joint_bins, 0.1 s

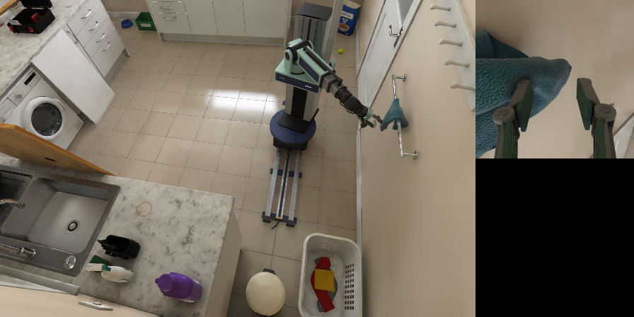R joints -58 89 43 43 43 -60 27, 288 627 11, -24 73 -65, 21 -61 -76, 45. Torso joints 587. Base. Camera 1518 553 1323, -40 -35 -85, -52 85 -10

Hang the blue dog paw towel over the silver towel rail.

133 129 125 125 130 124 124 171 128 128 128 128
